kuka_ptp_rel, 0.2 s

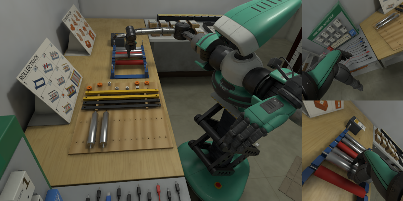R joints 97 97 -81 93 55 -101 101, 378 -672 76, 0 0 -100, -34 -94 0, 14, tips 14 28 124, 15 68 125, 6 45 63, -10 43 56, -22 42 50. L joints 132 88 -71 118 99 -96 23, 419 344 302, 0 1 -100, -99 17 0, 96, tips 15 12 123, 21 -106 124, 4 -106 125, -13 -107 122, -28 -104 102. Torso joints 149. Base. Camera 827 560 710, -36 -70 -62, -90 43 4

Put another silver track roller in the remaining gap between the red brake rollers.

R: PTP_REL {A1 -0.80, A2 0.03, A3 -0.77, A4 0.19, A5 0.26, A6 1.02, A7 1.27}
R: GRIP(0.6)
L: PTP_REL {A1 0.00, A2 -0.05, A3 0.00, A4 0.00, A5 -0.01, A6 -0.01, A7 0.04}
